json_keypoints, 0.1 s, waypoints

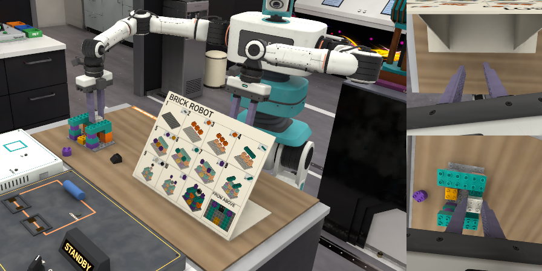R 485 -489 96, 0 0 -100, -99 12 0, 31. L 451 70 187, 21 -2 -98, -9 -100 0, 41. Base. Camera 1528 542 748, -79 -43 -44, -51 86 6
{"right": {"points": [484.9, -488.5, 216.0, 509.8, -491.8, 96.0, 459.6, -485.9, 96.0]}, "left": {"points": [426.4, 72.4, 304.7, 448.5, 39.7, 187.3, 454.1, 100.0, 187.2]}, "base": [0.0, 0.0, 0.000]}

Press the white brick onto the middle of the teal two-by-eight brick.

{"right": {"points": [484.9, -488.5, 208.8, 502.0, -490.9, 88.8, 467.5, -486.9, 88.9]}, "left": {"points": [426.7, 72.7, 304.7, 448.4, 39.9, 187.4, 454.4, 100.1, 187.3]}, "base": [0.0, 0.0, 0.001]}
